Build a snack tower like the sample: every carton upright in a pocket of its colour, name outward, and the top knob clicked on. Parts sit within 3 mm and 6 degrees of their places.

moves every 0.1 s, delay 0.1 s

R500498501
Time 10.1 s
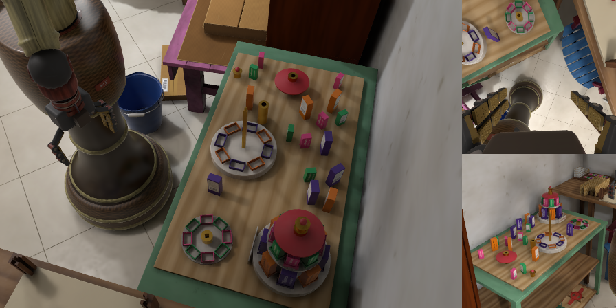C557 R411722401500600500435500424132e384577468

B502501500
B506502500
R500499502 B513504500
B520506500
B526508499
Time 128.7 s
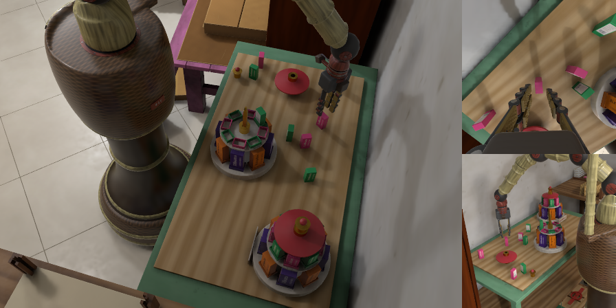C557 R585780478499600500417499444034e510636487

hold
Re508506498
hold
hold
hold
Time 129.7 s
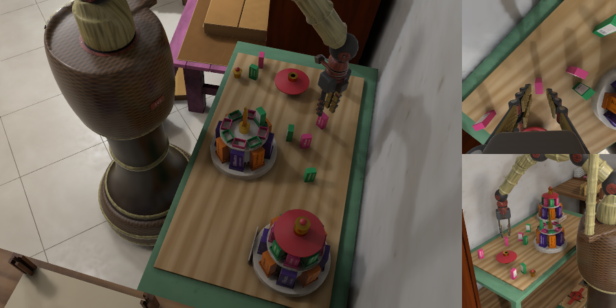C557 R585779478500600500417500444034e511635487

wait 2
R499502499
R499508498500499500500
R499517498
R499523498500498500500
R499521499
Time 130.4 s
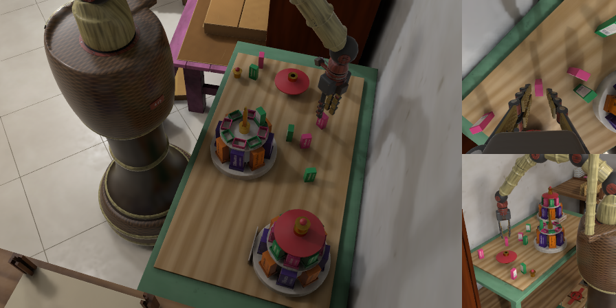C557 R586783477500600500417500444034e512638486

R499513499
R499504500
hold
hold
R498497500500500500483
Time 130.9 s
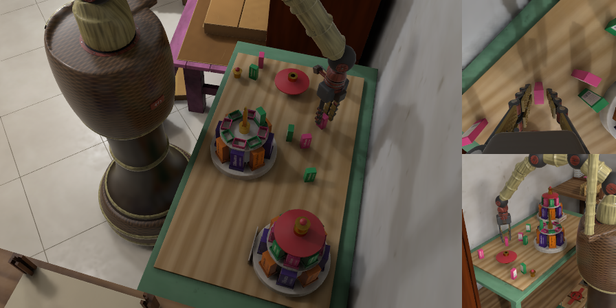C557 R586790477500600500418500443034e513644486

hold
R499498500
hold
hold
hold
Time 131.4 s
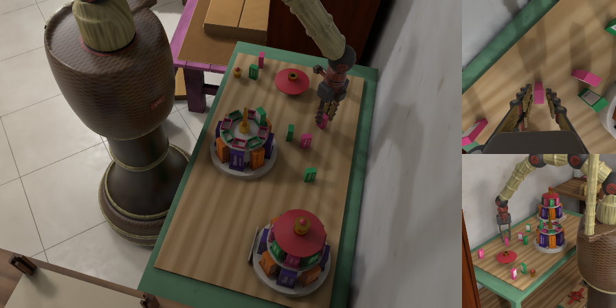C557 R586790477500600500418500443028e513644486

hold
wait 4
R498496500
R498494498
R495484492500499500500
R491473484500497500500
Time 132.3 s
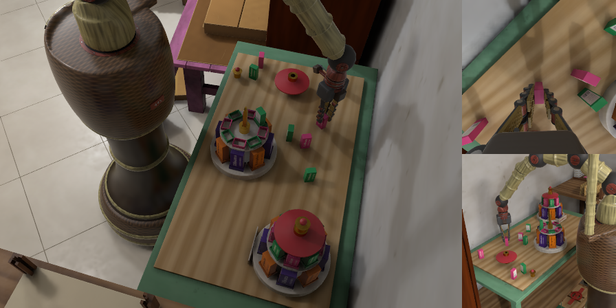C557 R586789477500600500418500443019e513643486

R486460472500495499500
R478455462500492500500
R472455456500490500500
R467459453500489501500
R461465453500488501500
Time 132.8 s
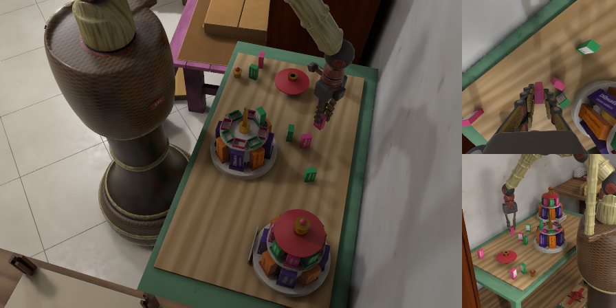C557 R578772463501600500425500434019e505626478

R456468455500487501500
R450469460500486501500
R445469465500486501500
R441469472499486501500
R439469477499486501500
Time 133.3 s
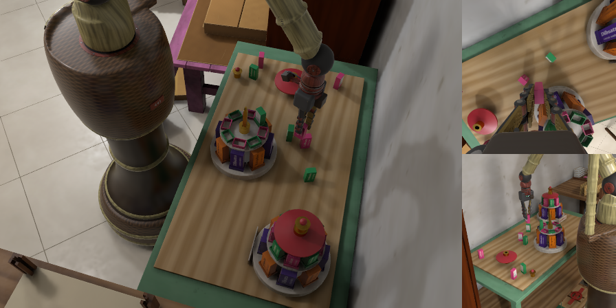C557 R555756441501600500441501419019e490608467

R437470485499486501500
R436472490500486501500
R436481497500487501500
R441492500500489501500
R451508503500491501500
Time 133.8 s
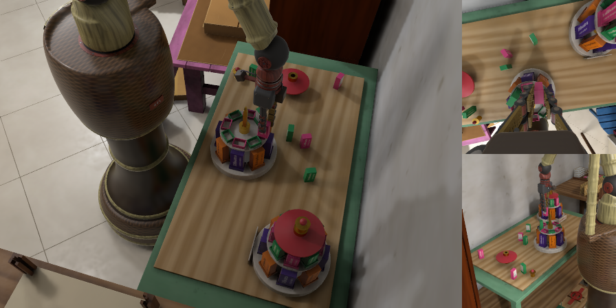C557 R525743434501600500462500408019e468590465

R465517503500494501500
R480516502500496501500
R492508501
hold
R497499501
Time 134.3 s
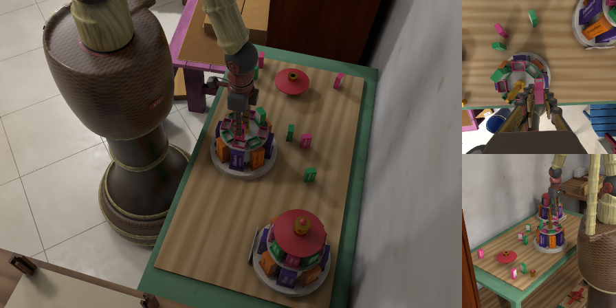C557 R510749435501600500471500404019e464589464

hold
hold
hold
hold
hold
R499499500
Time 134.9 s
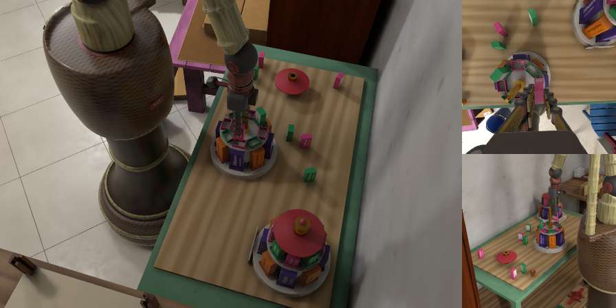C557 R509749435500600500471500404019e464589464

R499499500
hold
Re508501497
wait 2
R500503500
R501508499499500501500
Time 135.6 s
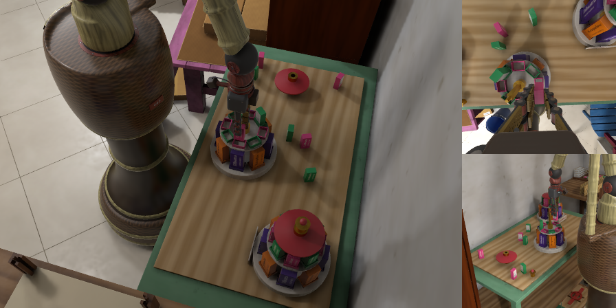C557 R510749435500600500471500404019e465589464

R500511499
R500510500
R499506500
hold
hold
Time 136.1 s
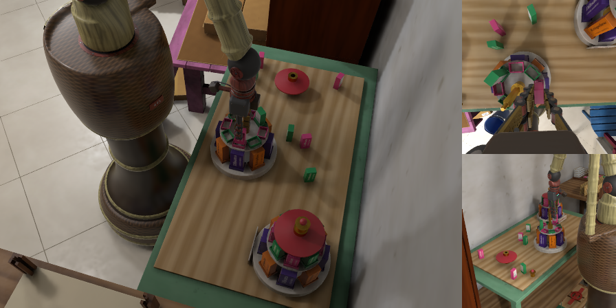C557 R510754435499600499471499404019e468593462

hold
hold
R498500500
R498502500
R498504500
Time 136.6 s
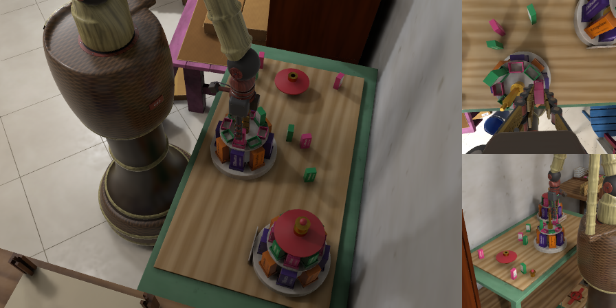C557 R510754435499600499471499404019e468593462

R499504500
R498504500
R498504500
R498505500500500500515
hold
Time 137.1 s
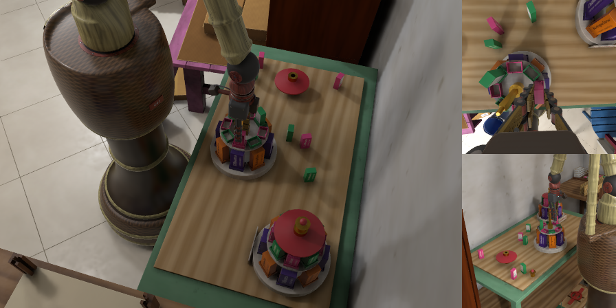C557 R510757435499600499471499404019e470595461

hold
hold
hold
hold
hold
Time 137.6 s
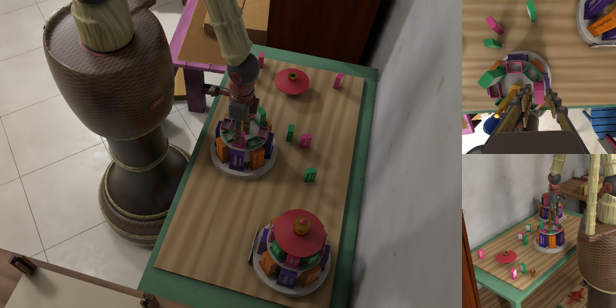C557 R510758435499600499471499404034e470595461

hold
R499497500
R499494500
R499481501
R498467502
R499450505500501499500
R500444512
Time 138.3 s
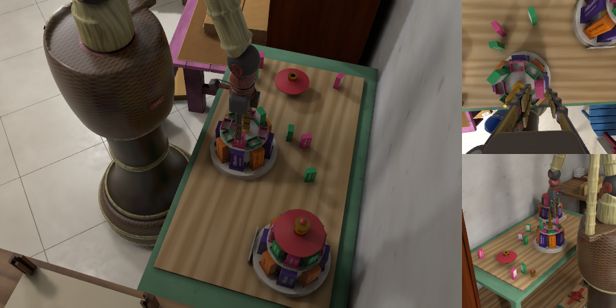C557 R510749436500600499471499404034e467591463

R504450527501502500500
R506465543501503501500
R509484556501504501500
R511498563501504500500
R510512566501504500500
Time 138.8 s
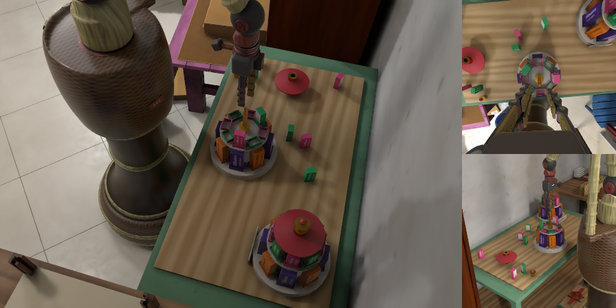C557 R513732454500600499466499406034e456578477

R509521564501504500500
R508529562501504500500
R508533561501504499500
R508536561502504499500
R508536560502504499500
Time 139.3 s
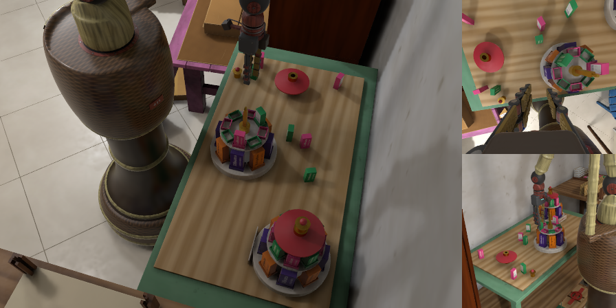C557 R519744486500600498460498408034e466583491

R508537560502504500500
R508536560501504499500
R508536561501504499500
R508536560501504499500
R508536558502504499500
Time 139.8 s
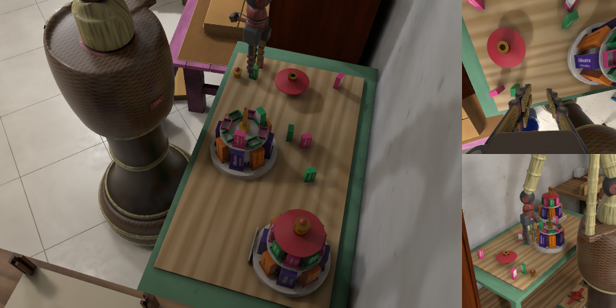C557 R524763516500600499454499411034e480596508

R507535554502503499500
R505531542502503499500
R503524528
R500515514
R499506505
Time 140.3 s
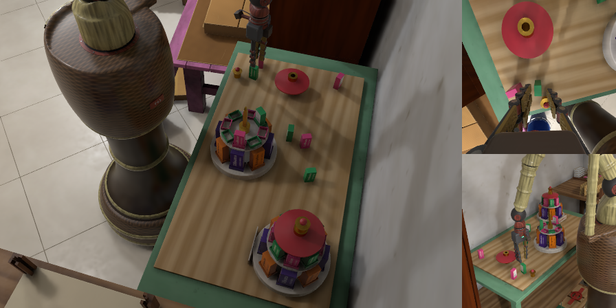C557 R528778537500600500449500414034e489611524

hold
hold
R498501501500501500500
R497505501500502500500
R496512501500502500500
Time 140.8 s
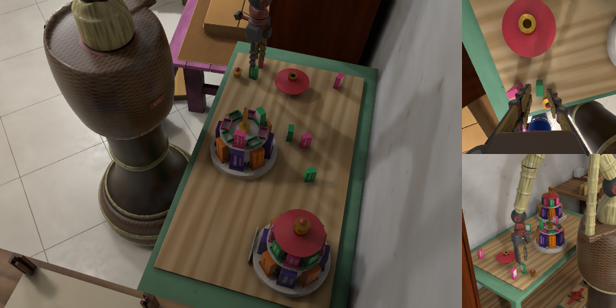C557 R527780537500600500449500414034e489613525

R496517501500502500500
R497520501
R498520501500501500483
R499514500
R499507500
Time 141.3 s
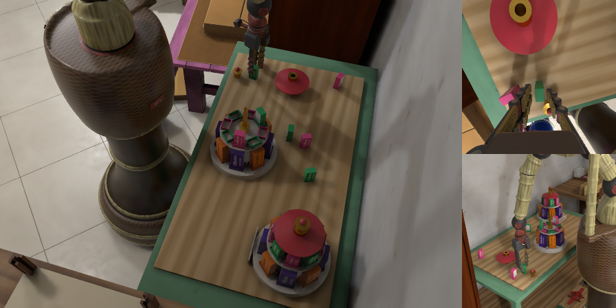C557 R526789538499600500447500416034e493620527

R499501500
hold
hold
hold
hold
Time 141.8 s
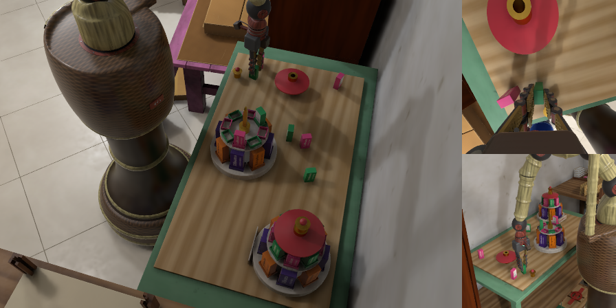C557 R527791538500600500447500416019e494622527

hold
R499497499
R498495498500501500500
R497487492500506500500
R494478484500513499500
R492470469500524499500
R487467457500534500500
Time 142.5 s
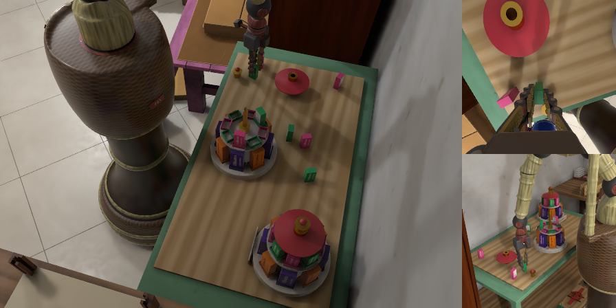C557 R526786535500600500440500420019e492618524

R486465449500541500500
R485465446500543500500
R486465445500544500500
R485466446499545500500
R486466446499545500500
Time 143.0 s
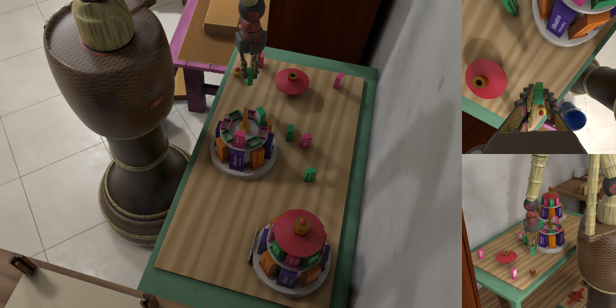C557 R520770510501600501403502475019e484602506

R485466446499544500500
R485466445499544500500
R485468445499544500500
R485474445498544501500
R487481447498543501500
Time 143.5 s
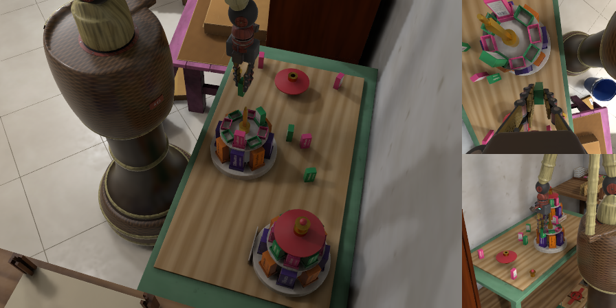C557 R513754483502600500413502549019e470589489

R488489455498536501500
R491494466499528500500
R494498480499517500500
R497499491
hold
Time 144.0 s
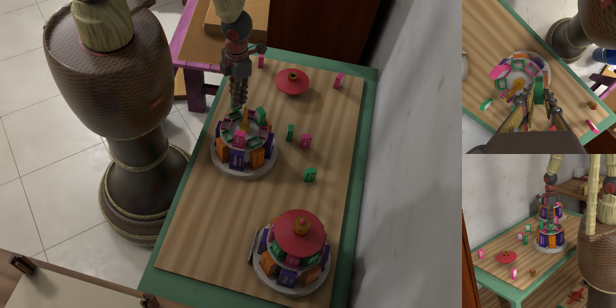C557 R508749463501600499453502588019e464585479

R499499500499500500500
hold
hold
hold
R498498500499500502500
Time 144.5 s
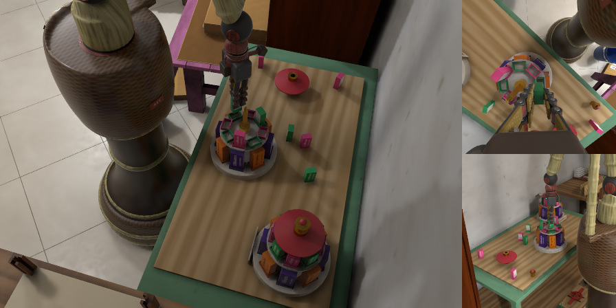C557 R508749463501600497454503589019e464586479

R498498501498500504500
R499498501496500508500
R499499500495500511500
R500498500495500509500
R499499499496500506500
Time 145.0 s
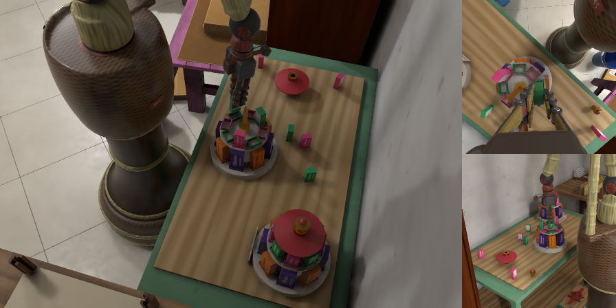C557 R508749463491599493453502588019e468587482

hold
R497498500
hold
hold
hold
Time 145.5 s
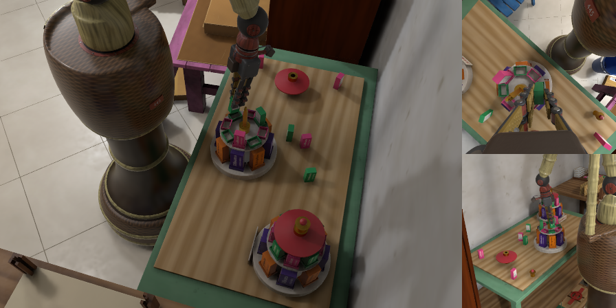C557 R507749463486598489453503588019e470588483

R500498500502499498500
R500497501503499496500
R499495501505500493500
R499494501505500491500
R499494500
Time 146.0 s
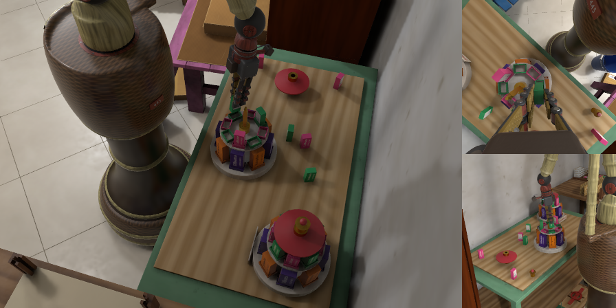C557 R508749464491599493453502588019e467587482

R499496500502499497500
hold
R500499500500500500500
hold
R498498500
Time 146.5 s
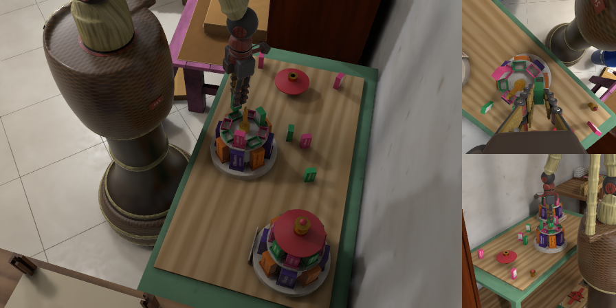C557 R508748464496600496452501588019e465585481

hold
hold
R499503500
R499508500
R499511500
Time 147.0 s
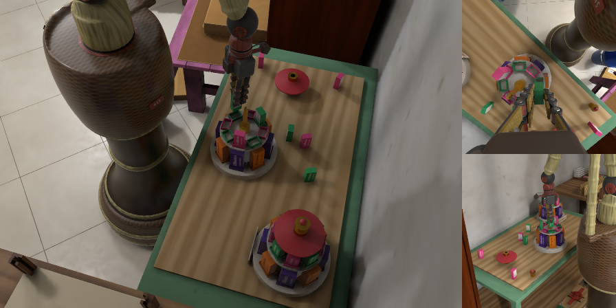C557 R508748464496600496453502588019e465586481

R498510500
R497506500
hold
hold
hold
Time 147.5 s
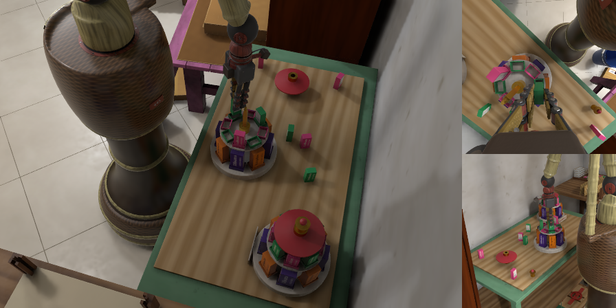C557 R508753464496600496453502588019e468589480

R499499500
R499500500
R499502499
R499503499
R499503499
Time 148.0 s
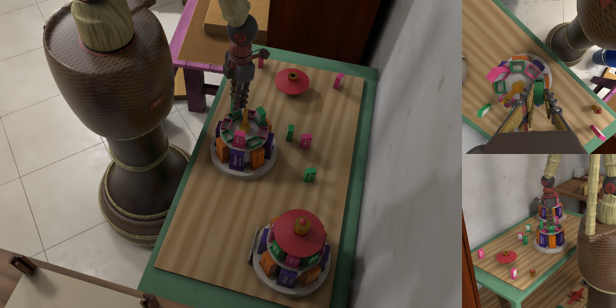C557 R508753464496600496453502588019e469589480

R499503500
R498504500
R498504500
R498504500
R499502500500500499515
